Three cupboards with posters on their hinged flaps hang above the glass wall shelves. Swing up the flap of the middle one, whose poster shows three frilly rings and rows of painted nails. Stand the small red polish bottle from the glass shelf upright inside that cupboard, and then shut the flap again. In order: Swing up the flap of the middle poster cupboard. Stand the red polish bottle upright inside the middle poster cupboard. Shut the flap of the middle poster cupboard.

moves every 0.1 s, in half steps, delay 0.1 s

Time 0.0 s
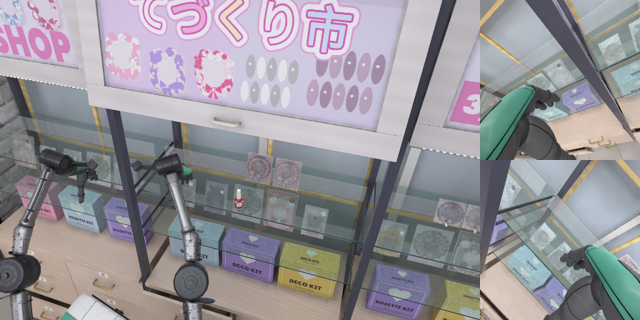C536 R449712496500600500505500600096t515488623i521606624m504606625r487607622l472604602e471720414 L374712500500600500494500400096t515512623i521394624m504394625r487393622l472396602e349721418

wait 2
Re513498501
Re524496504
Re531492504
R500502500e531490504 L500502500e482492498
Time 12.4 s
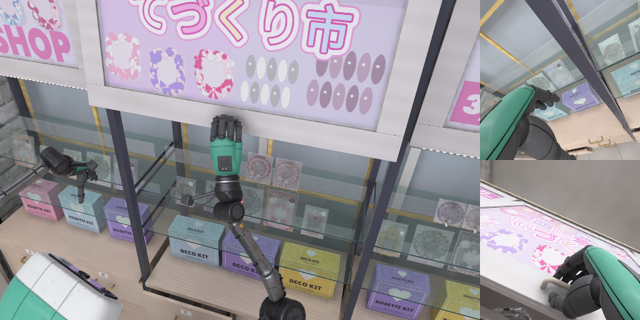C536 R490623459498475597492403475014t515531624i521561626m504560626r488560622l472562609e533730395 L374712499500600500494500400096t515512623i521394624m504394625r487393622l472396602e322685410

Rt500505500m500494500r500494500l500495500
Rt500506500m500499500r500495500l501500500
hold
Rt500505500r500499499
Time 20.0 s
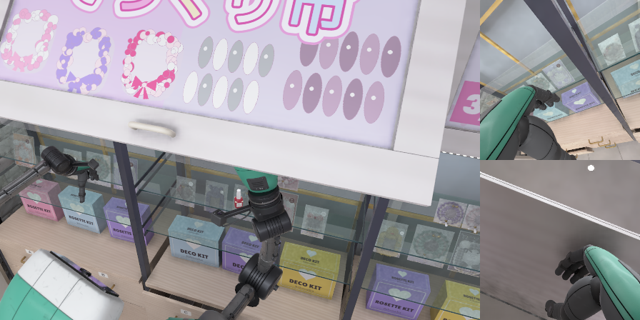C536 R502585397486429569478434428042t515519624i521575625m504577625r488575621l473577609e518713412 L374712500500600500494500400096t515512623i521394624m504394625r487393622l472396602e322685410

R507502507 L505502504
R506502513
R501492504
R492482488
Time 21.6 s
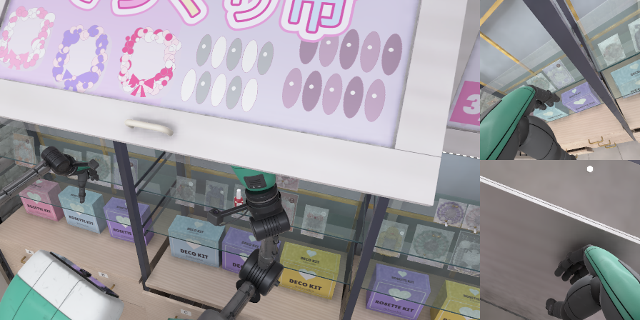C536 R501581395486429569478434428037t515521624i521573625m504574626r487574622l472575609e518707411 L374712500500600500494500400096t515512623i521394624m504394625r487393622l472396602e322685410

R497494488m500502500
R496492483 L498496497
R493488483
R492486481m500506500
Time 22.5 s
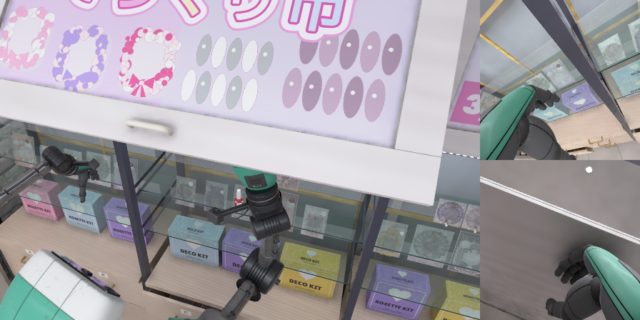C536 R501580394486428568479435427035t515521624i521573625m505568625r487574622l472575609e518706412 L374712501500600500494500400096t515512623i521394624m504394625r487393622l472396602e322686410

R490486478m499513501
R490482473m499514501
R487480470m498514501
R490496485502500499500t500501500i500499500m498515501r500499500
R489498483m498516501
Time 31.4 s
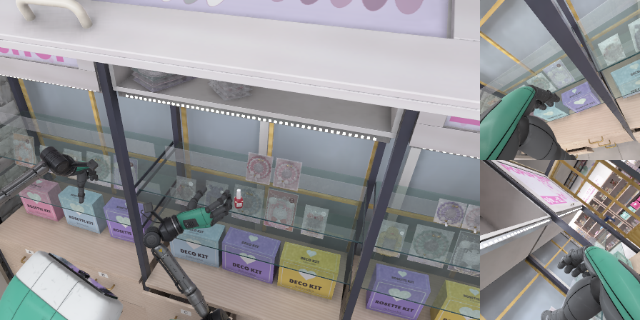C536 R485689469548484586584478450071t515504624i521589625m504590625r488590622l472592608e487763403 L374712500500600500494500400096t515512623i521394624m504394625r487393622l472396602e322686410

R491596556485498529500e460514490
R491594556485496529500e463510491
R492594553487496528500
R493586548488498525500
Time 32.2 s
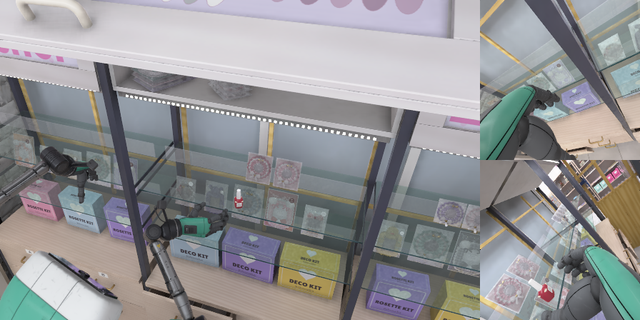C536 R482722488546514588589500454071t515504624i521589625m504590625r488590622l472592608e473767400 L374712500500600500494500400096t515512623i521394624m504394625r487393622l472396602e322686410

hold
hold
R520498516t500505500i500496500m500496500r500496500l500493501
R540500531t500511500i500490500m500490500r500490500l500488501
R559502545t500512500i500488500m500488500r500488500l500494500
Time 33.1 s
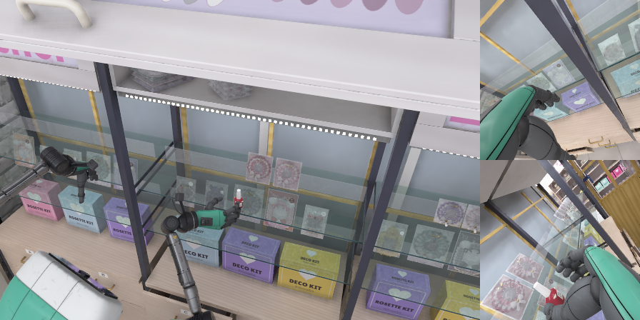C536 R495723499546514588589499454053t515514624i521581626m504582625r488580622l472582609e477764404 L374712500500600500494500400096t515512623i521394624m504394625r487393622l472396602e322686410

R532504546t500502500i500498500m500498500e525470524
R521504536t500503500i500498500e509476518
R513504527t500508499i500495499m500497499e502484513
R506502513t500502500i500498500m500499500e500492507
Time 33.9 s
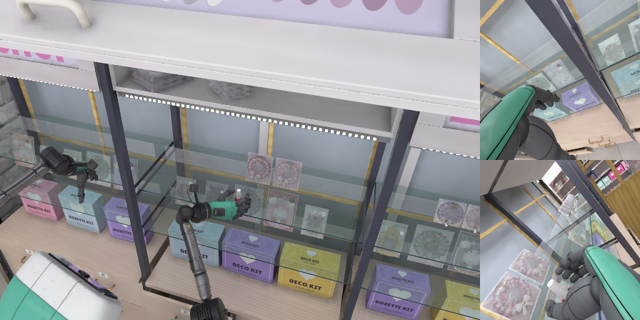C536 R503725511546514588589499454044t515518624i521577625m504577625r488577622l472579609e483757409 L374711500500600500494500400096t515512623i521394624m504394625r487393622l472396602e322686410

Rt500499500
R499498498
R493496493
R492496491
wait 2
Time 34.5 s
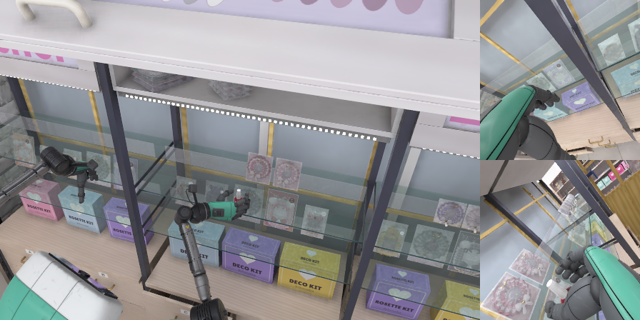C536 R502724510545514588589499454045t515517624i521577625m504577625r488577622l472579609e482758409 L374712500500600500494500400096t515512623i521394624m504394625r487393622l472396602e322686410

R500498500
hold
Rt500508501i501497501m499497501
hold
Rt501508500m500497501
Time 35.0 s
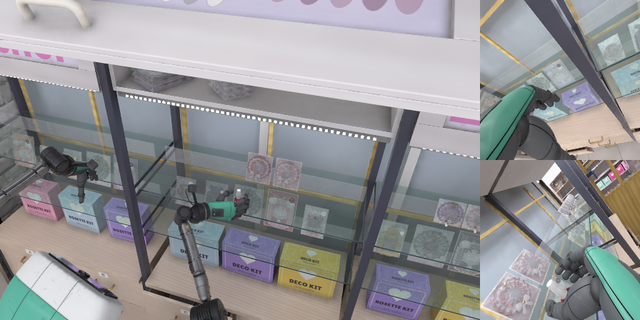C536 R502724510545514588589499454040t515521625i522575626m503575626r488577622l472579609e482758409 L374712500500600500494500400096t515512623i521394624m504394625r487393622l472396602e322686410

Rt501510500i500497501m500497501
Rt501508499i500497500m500497500
Ri500496500m500496500
Ri499495500m500496500
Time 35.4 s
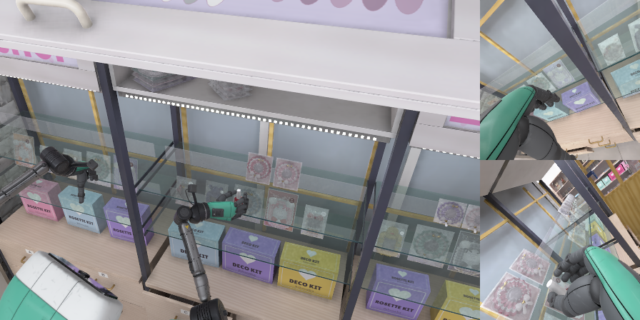C536 R502724510545514588589499454025t516531625i522572627m503571627r488577622l472579609e482758409 L374711500500600500494500400096t515512623i521394624m504394625r487393622l472396602e322686410

Rm500496500
Ri499495499m500495499
Ri500494499m500495499
Ri500494499m501495499
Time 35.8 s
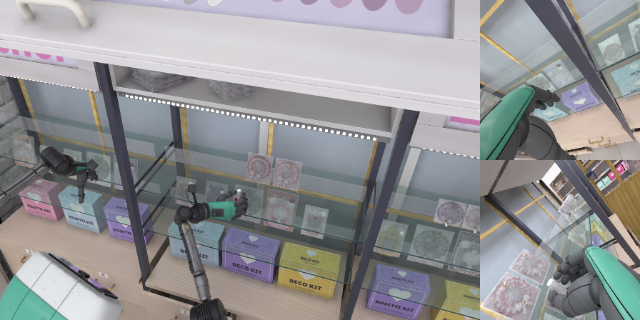C536 R502724510545514588589499454018t517533624i521566626m503566626r488577622l472579609e482758409 L374712500500600500494500400096t515512623i521394624m504394625r487393622l472396602e322686410

Rm501496499
hold
Rt500501500i500498499
Ri500496499m500495499
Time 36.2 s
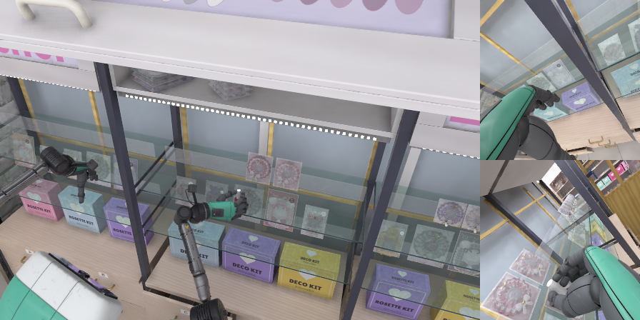C536 R502724510545514588589499454015t516532624i521561626m504562625r488577622l472579609e482758409 L374711500500600500494500400096t515512623i521394624m504394625r487393622l472396602e322686410

Rt500505500i501496500
Rt500508499i501497500m499495499
Rt500510498m499495498
Rt500511497
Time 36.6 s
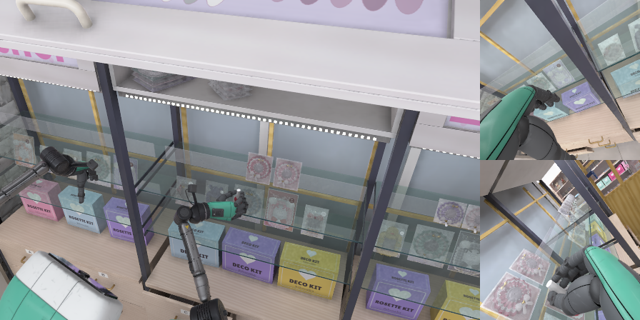C536 R502724510545514588589499454012t517532625i522559626m504559625r488577622l472579609e482758409 L374711500500600500494500400096t515512623i521394624m504394625r487393622l472396602e322686410

Rt499510497
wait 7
R500502500
hold
hold
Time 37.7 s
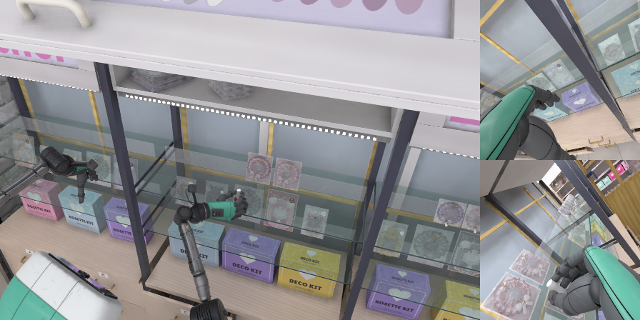C536 R502724510545513588589499454012t516533625i522560626m503559625r488577622l472579609e482758409 L374711500500600500494500400096t515512623i521394624m504394625r487393622l472396602e322686410

hold
R502498499
R502482499
R502464496
R505440482501496502500e515488509
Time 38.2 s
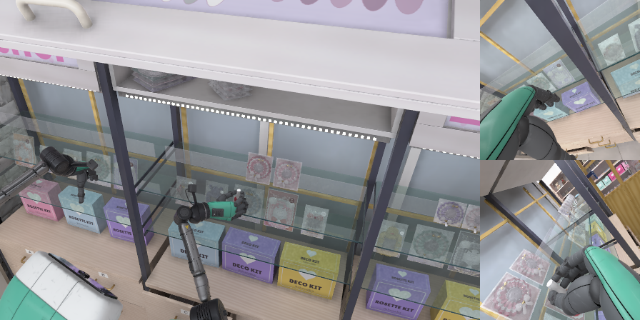C536 R502723509545514588589499454011t516533625i522560626m503559625r488577622l472579609e482757409 L374712500500600500494500400096t515512623i521394624m504394625r487393622l472396602e322686410

R510428465501492502500e542490501
R517418446500486500500e552500492
R523418432500480500500e548506485
R524418424500478500500e537510483
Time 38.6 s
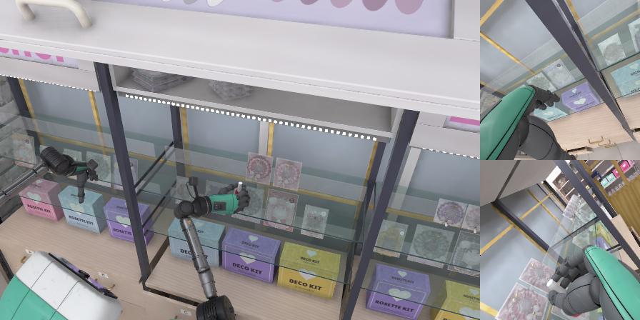C536 R504710503540514590591500459011t516533625i522560626m503559625r488577622l472579609e489756410 L374712500500600500494500400096t515512623i521394624m504394625r487393622l472396602e322686410

R523416425500478500500e523506487
R522414428500480500500e518496498
R524412434500480500500e519482507
R526408437500482500500e520470516
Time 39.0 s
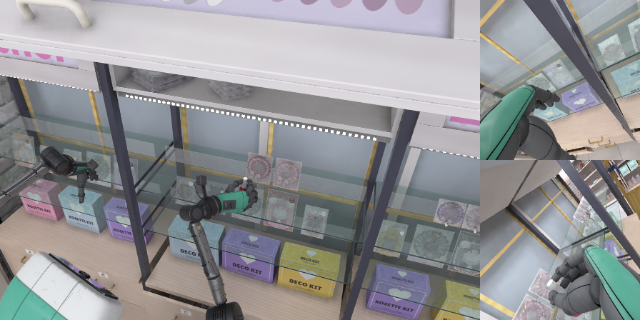C536 R508693488526514596597500474011t516533625i522560626m503559625r488577622l472579609e494757407 L374711499500600500494500400096t515512623i521394624m504394625r487393622l472396602e322686410

R527404444501482502500e518456524
R529402450501482502500e517444529
R531400456500484500500e516434532
R531396463500486500500e515422533
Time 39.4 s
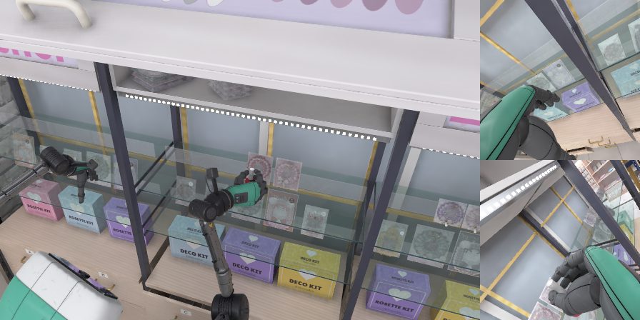C536 R513674477513514598599501487011t516533625i522560626m503559625r488577622l472579609e498749412 L374712500500600500494500400096t515512623i521394624m504394625r487393622l472396602e322686410

R532396469500486500500
R533394478500486500500
R534392482502488499500
R533392485502488499500
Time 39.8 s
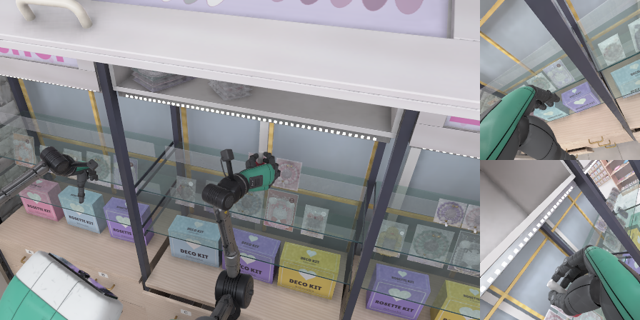C536 R519653470503515599600500497011t516533625i522560626m503559625r488577622l472579609e501731418 L374711500500600500494500400096t515512623i521394624m504394625r487393622l472396602e322686410

R533392485502490499500e512400507
R534394487501490502500e517398496
R534394487501490502500e512394490
R533392485502488499500
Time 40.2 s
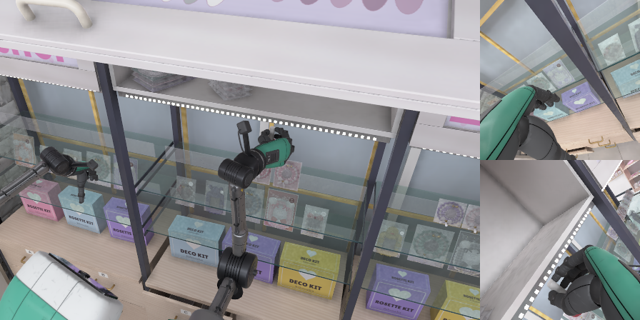C536 R526631468495515599600500505011t516533625i522560626m503559625r488577622l472579609e503710420 L374712500500600500494500400096t515512623i521394624m504394625r487393622l472396602e322686410

R533394488502488499500
R532400498502492499500
R531412511503496501500
R525442527
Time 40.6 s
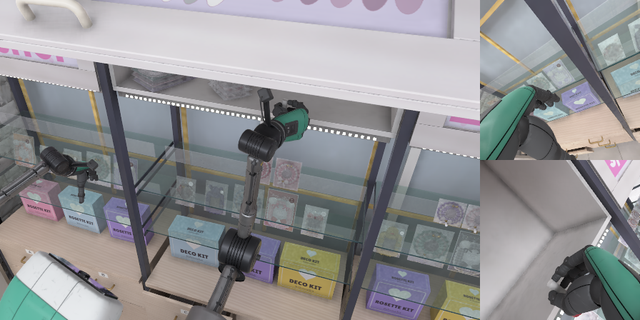C536 R532610466487515598599500513011t516533625i522560626m503559625r488577622l472579609e504688415 L374712500500600500494500400096t515512623i521394624m504394625r487393622l472396602e322686410

R519472536502504499500
R510494529
hold
R499500503
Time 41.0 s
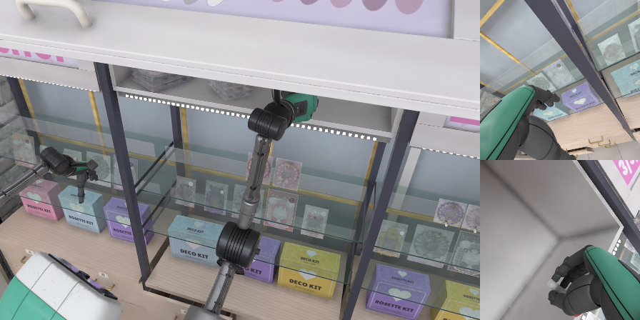C536 R536602471487515598599500513011t516533625i522560626m503559625r488577622l472579609e503680411 L374711499500600500494500400096t515512623i521394624m504394625r487393622l472396602e322686410

hold
hold
hold
R499498498
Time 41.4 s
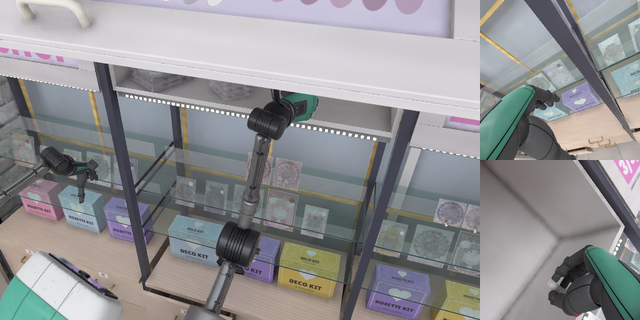C536 R536602471488514598599500512011t516533625i522560626m503559625r488577622l472579609e503680412 L374711500500600500494500400096t515512623i521394624m504394625r487393622l472396602e322686410

hold
hold
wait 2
R502504525
R505508552
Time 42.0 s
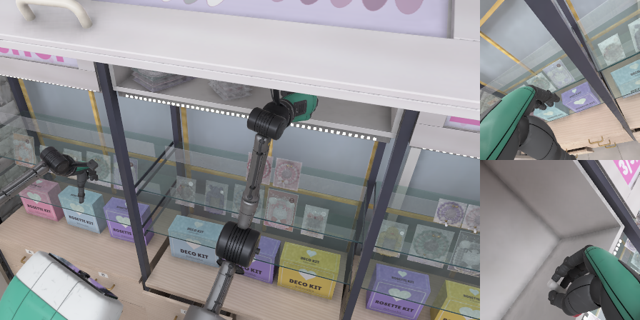C536 R536602471488514598599500512011t516533625i522560626m503559625r488577622l472579609e503680411 L374711500500600500494500400096t515512623i521394624m504394625r487393622l472396602e322686410

R506514578498500501500
R507514587
R507516591501500502500
R508518581
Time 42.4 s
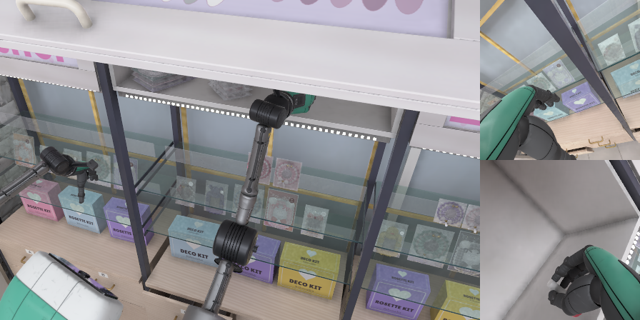C536 R538605487488515598599500513011t516533625i522560626m503559625r488577622l472579609e501678411 L374712500500600500494500400096t515512623i521394624m504394625r487393622l472396602e322686410

R506524553
R504530524
R502530506
R500524500
